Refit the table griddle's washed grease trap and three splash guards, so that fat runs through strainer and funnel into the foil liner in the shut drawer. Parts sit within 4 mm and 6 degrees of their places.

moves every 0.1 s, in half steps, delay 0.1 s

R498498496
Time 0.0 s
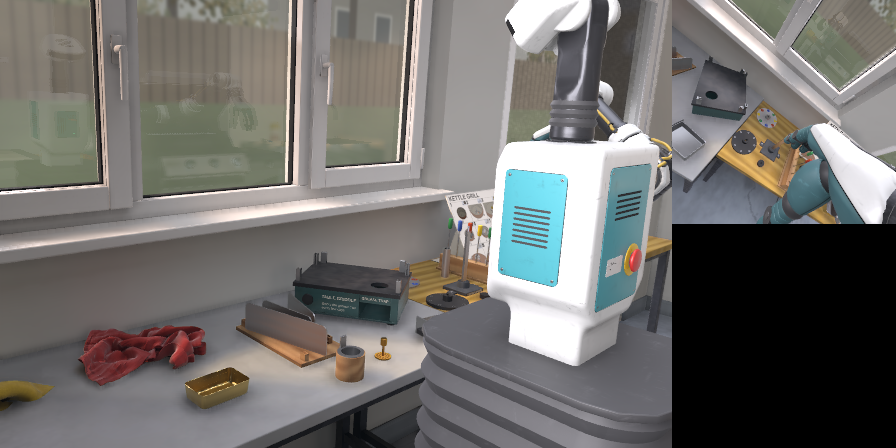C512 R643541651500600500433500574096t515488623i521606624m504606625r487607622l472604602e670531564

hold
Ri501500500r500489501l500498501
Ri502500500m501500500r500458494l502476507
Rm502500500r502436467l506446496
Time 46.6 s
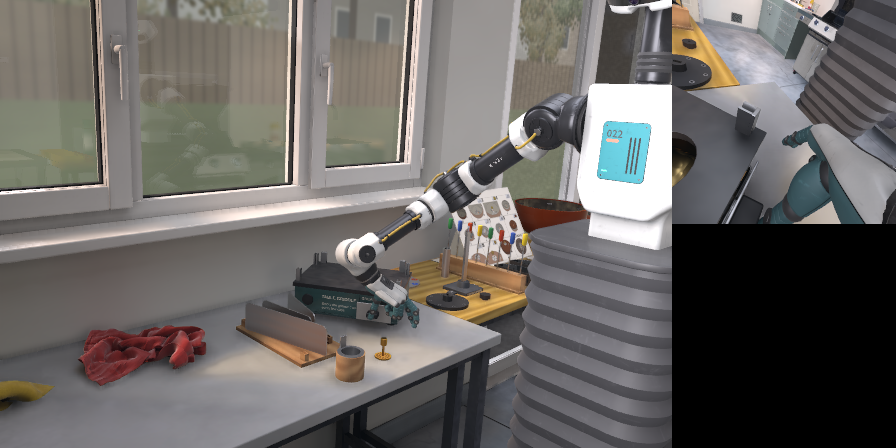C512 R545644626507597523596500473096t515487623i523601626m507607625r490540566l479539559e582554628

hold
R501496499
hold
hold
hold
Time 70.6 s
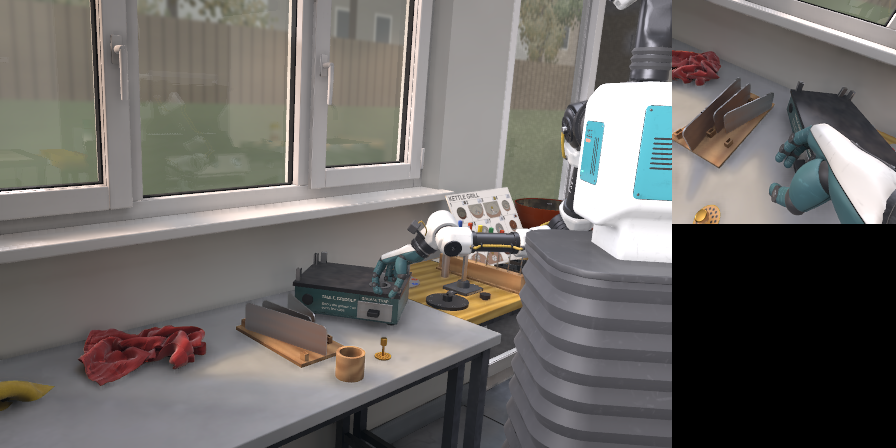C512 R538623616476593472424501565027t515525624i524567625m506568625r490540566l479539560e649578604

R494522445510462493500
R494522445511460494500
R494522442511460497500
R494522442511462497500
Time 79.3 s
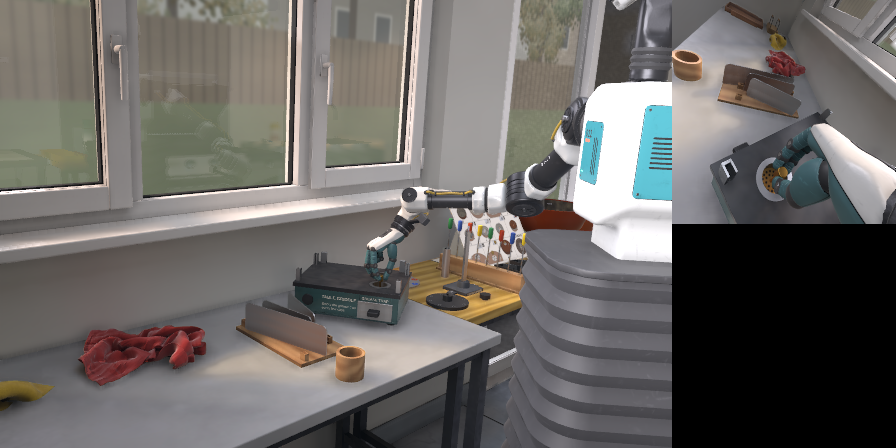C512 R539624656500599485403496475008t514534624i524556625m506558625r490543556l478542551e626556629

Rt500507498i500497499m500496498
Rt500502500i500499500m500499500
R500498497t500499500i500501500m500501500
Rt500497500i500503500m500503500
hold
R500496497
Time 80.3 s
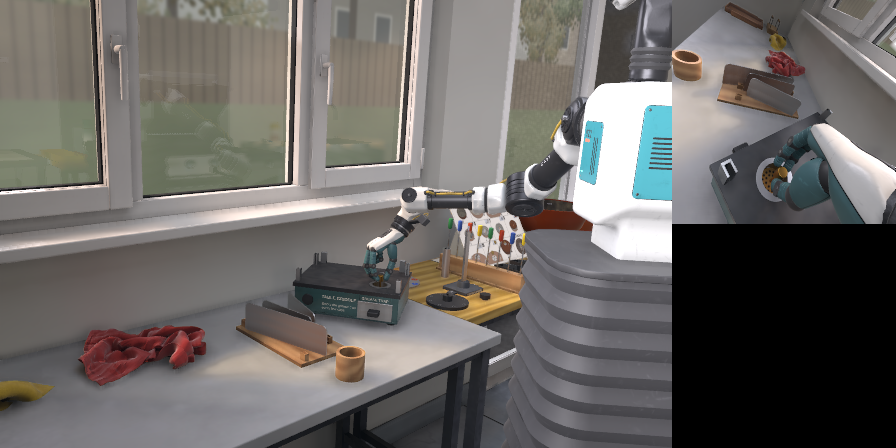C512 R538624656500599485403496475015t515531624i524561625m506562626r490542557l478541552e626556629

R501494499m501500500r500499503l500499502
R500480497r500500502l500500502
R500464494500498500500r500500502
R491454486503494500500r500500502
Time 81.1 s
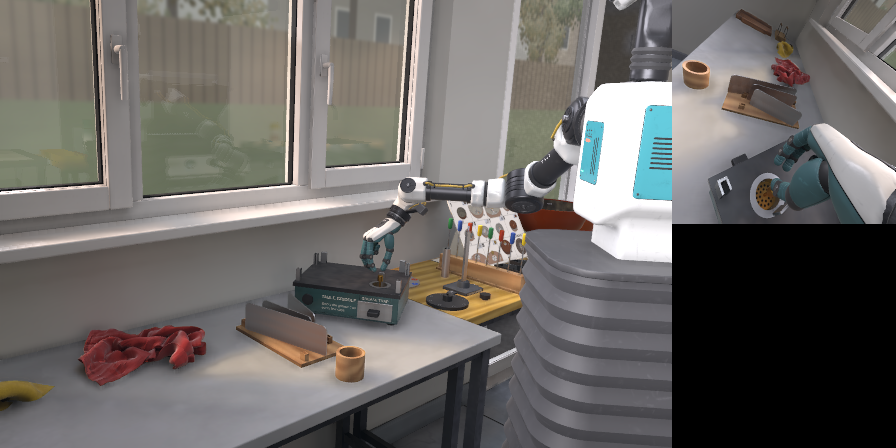C512 R534617650502599489407498464016t515531624i524562625m507562626r490540566l479539559e621558627

R472522471506484497500
R490512485504492498500
R498500493
hold
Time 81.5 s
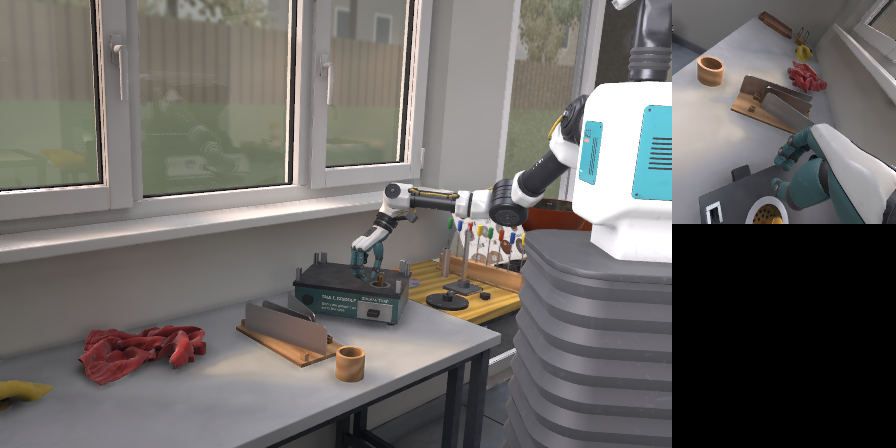C512 R528621646505600493411501455016t515531624i524562625m507562626r490540566l479539559e615561622

hold
hold
hold
B503501504
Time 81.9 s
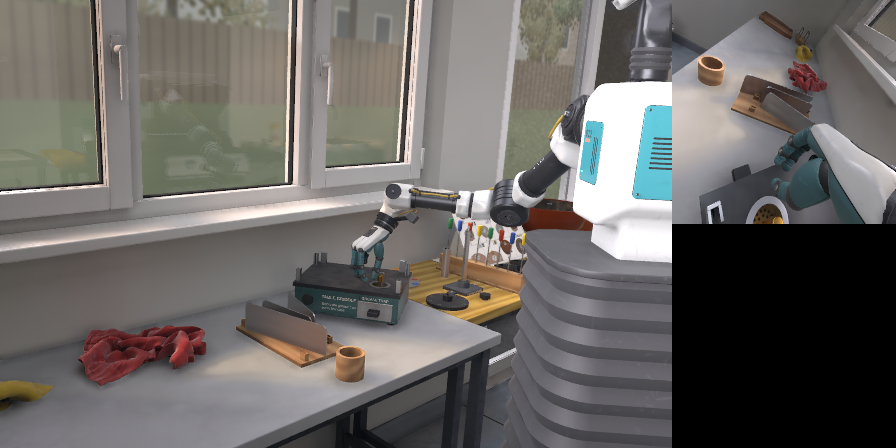C512 R529621646504600493411501455016t515531624i524562625m507562626r490540566l479539559e615561622

B511503515
B523506531
B533510544
B538512550
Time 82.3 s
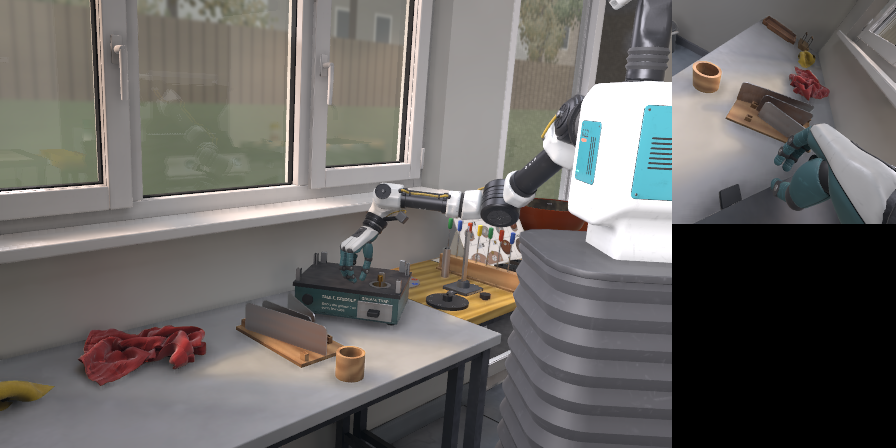C512 R517620639504600493413500450016t515531624i524562625m507562626r490540566l479539559e606561621

B537511549
B531509541
B521506528
hold
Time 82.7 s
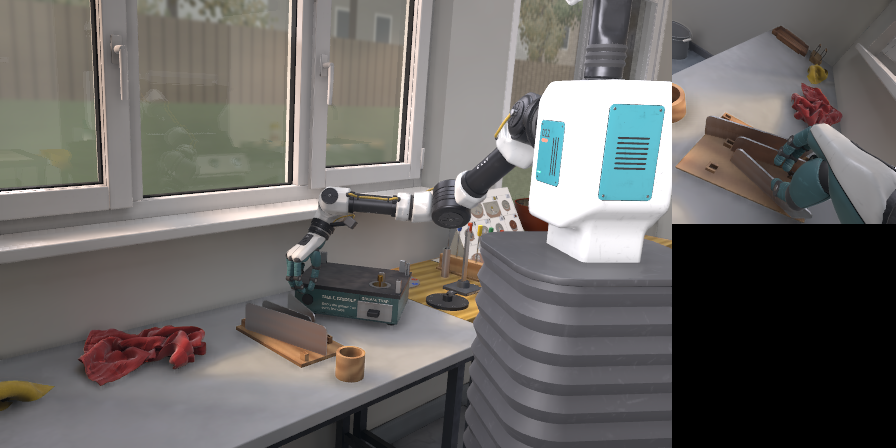C512 R484622618506600494421501439016t515531624i524562625m507562626r490540566l479539559e577561612

hold
hold
hold
hold
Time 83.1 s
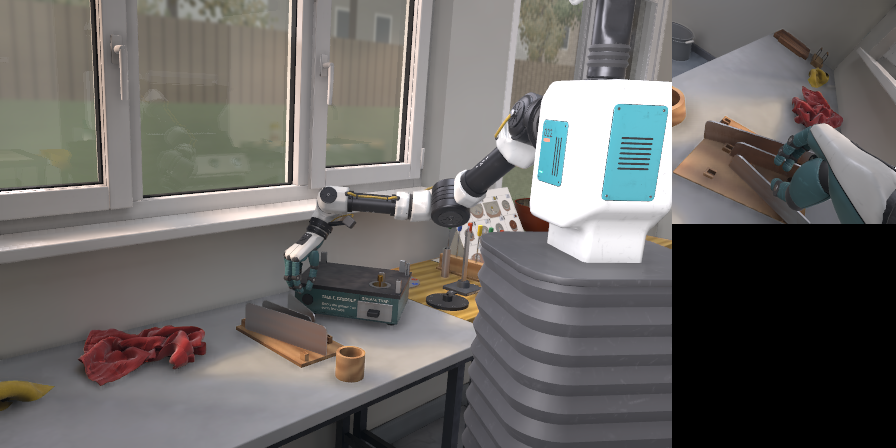C512 R486621617505600494421500438016t515531624i524562625m507562626r490540566l479539559e574561612

hold
hold
hold
hold
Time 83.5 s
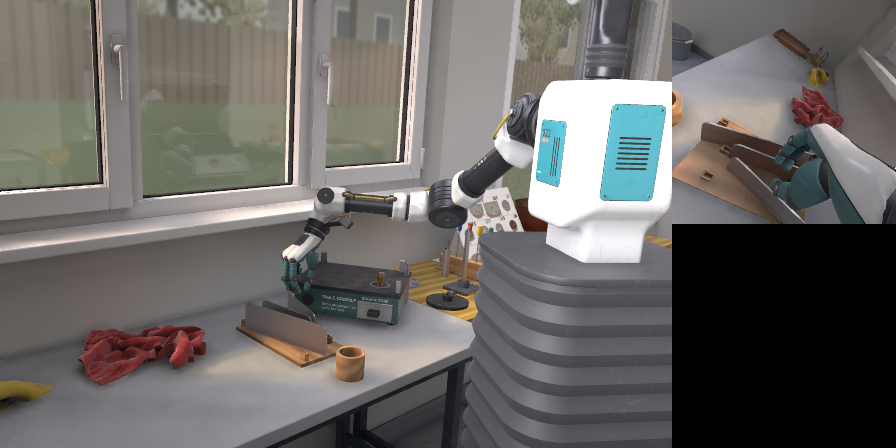C512 R484621617506600494421501438016t515531624i524562625m507562626r490540566l479539559e573561611

hold
R501496496
R494496486503494500500
R485496469506488500500
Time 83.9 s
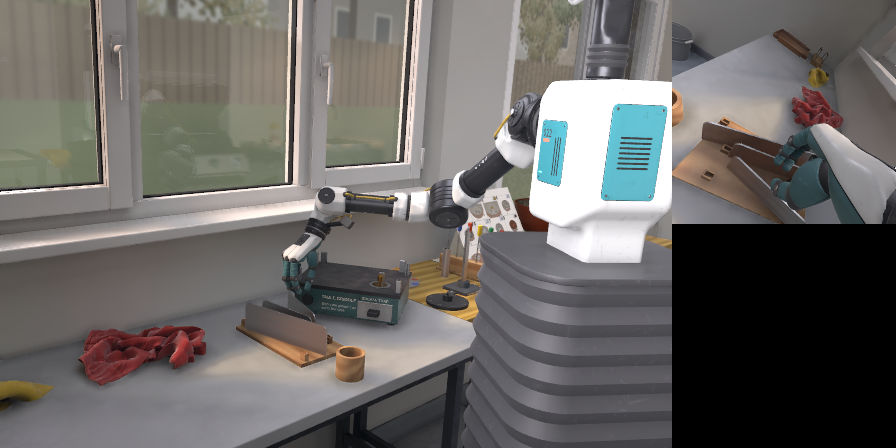C512 R484621616506600495422501437016t515531624i524562625m507562626r490540566l479539559e573562610

R475498454507480501500
R470502444510474501500
R469510443510470501500
R472516446510472501500
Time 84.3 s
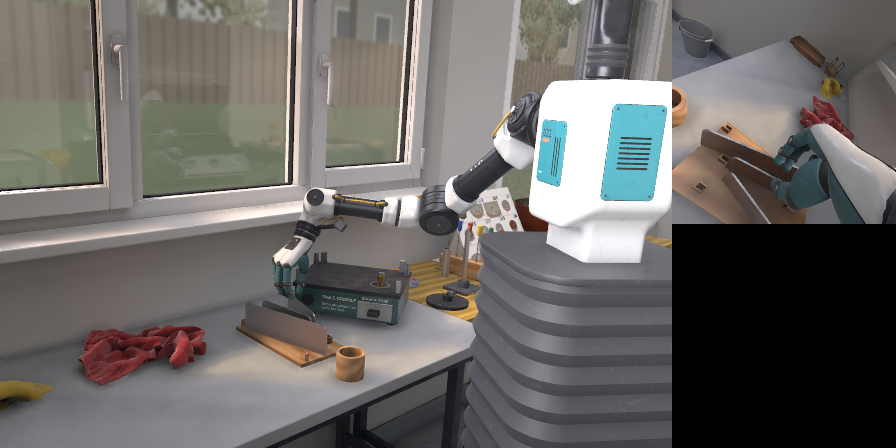C512 R479622607506600501432504427016t515531624i524562625m507562626r490540566l479539559e567564603

R481518459507480501500
R489516473507486501500
R497508489504492501500
hold
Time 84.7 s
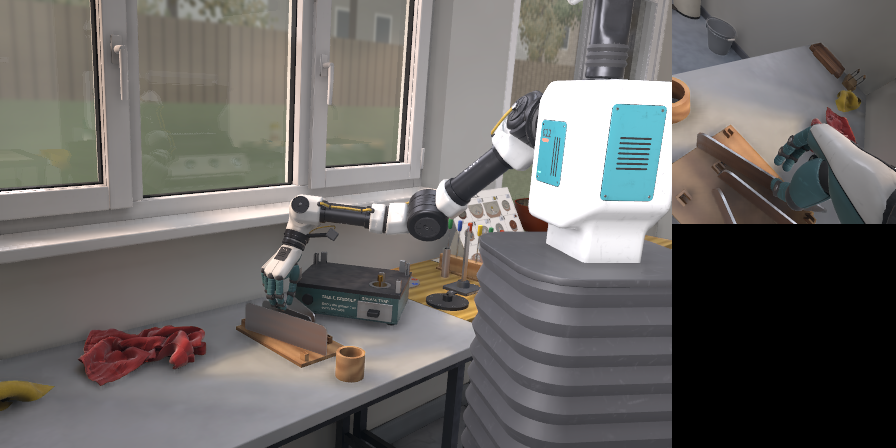C512 R474626600504600507443508418016t515531624i524562625m507562626r490540566l479539559e558565593

hold
hold
R501508496
R501520496
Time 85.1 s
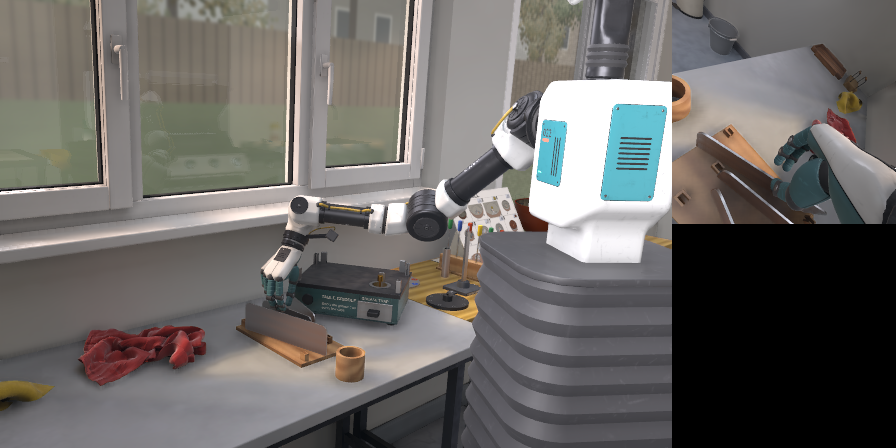C512 R474627600504600507443508418016t515531624i524562625m507562626r490540566l479539559e557565593

R501524496
R500516497500500500500
R503510497
R503506497
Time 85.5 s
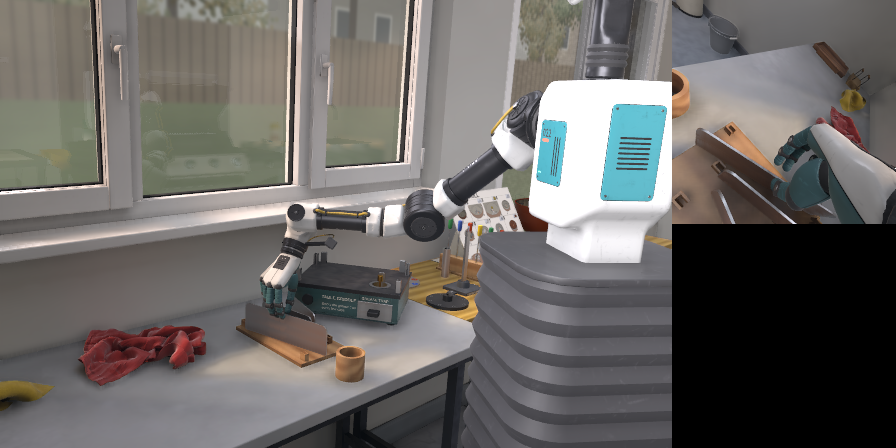C512 R474631600505600506443508418016t515531624i524562625m507562626r490540566l479539559e556565591

R503506497
R500506494
R500508494
R498506493
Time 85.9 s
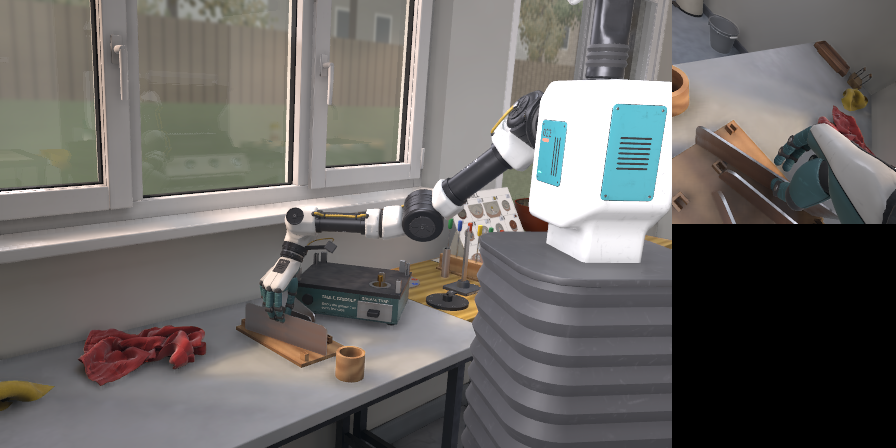C512 R474634600505600506443508418016t515531624i524562625m507562626r490540566l479539559e555565590

R500502494
hold
hold
hold
